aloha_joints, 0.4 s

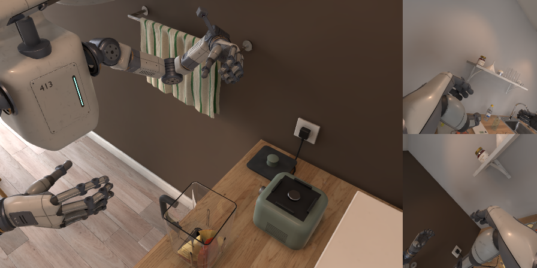R joints 22 28 18 112 -80 71 -140, 431 -146 1362, -7 100 -6, 98 8 20, 96, tips 15 -12 123, 21 106 124, 4 106 125, -13 107 122, -28 104 102. L joints 17 53 25 106 113 -59 25, 440 246 1406, 20 -95 -25, -91 -9 -41, 41, tips 15 -19 124, 21 -75 125, 4 -75 125, -12 -76 122, -27 -78 109. Torso joints 764. Camera 852 -304 1814, -47 57 -67, 77 64 0
[0.291, 0.919, 0.428, 1.857, 1.975, -1.027, 0.441, 0.43, 0.015, -0.019, 0.124, 0.021, -0.075, 0.125, 0.004, -0.075, 0.125, -0.012, -0.076, 0.122, -0.027, -0.078, 0.109, 0.385, 0.480, 0.321, 1.951, -1.398, 1.245, -2.437, 1.00, 0.015, -0.012, 0.123, 0.021, 0.106, 0.124, 0.004, 0.106, 0.125, -0.013, 0.107, 0.122, -0.028, 0.104, 0.102, 0.764]

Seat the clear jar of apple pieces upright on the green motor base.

[0.559, 0.841, 0.155, 1.696, 2.000, -1.139, 0.105, 0.43, 0.015, -0.019, 0.124, 0.021, -0.075, 0.125, 0.004, -0.075, 0.126, -0.012, -0.076, 0.122, -0.027, -0.078, 0.109, 0.386, 0.480, 0.321, 1.951, -1.397, 1.246, -2.438, 1.00, 0.015, -0.012, 0.123, 0.021, 0.106, 0.124, 0.004, 0.106, 0.125, -0.013, 0.107, 0.122, -0.028, 0.104, 0.102, 0.764]
